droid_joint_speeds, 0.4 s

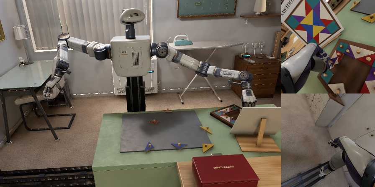R joints 67 119 -84 135 -130 55 -106, 320 -519 1021, 0 0 -100, 77 -64 0, 96, tips 15 -12 123, 21 106 124, 4 106 125, -13 107 122, -28 104 102. L joints -4 62 32 59 79 -69 -48, 407 738 929, 1 0 -100, -100 3 -1, 1, tips 15 -36 124, 16 -60 126, 6 -44 71, -9 -40 63, -21 -39 57. Torso joints 757. Base. Camera 1745 164 1684, -91 -6 -42, -4 100 -4

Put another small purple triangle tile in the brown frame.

[0.00, 0.00, 0.00, 0.00, 0.00, 0.00, 0.00, 0.00, 0.000, 0.000, 0.000, 0.000, 0.000, 0.000, 0.000, 0.000, 0.000, 0.000, 0.000, 0.000, 0.000, 0.000, 0.000, 0.07, -0.04, -0.03, -0.23, 0.02, 0.04, -0.23, 1.00, 0.000, 0.000, 0.000, 0.000, 0.000, 0.000, 0.000, 0.000, 0.000, 0.000, 0.000, 0.000, 0.000, 0.000, 0.000, 0.000, 0.000, 0.000, 0.000]
